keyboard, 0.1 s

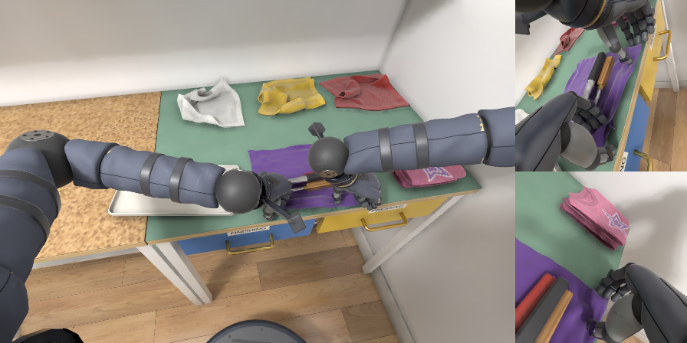R 228 529 332, 1 100 0, 98 -1 20, 42, tips 15 19 124, 21 75 125, 4 75 125, -12 76 122, -28 78 109. L 44 529 301, 1 100 1, -58 1 -81, 36, tips 15 -22 125, 21 -72 125, 4 -72 125, -13 -73 121, -28 -74 109. Base. Head 5 52. Camera 1344, 0 79 62, 100 0 0

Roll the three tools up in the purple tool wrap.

R> a1 x8 thumb -1 3 0 index 0 -2 0 middle 0 -3 0 ring 0 -3 0 little 0 -3 0 L> x9 thumb 0 -3 0 index 0 3 0 middle 0 3 0 ring 0 2 0 little 0 2 0
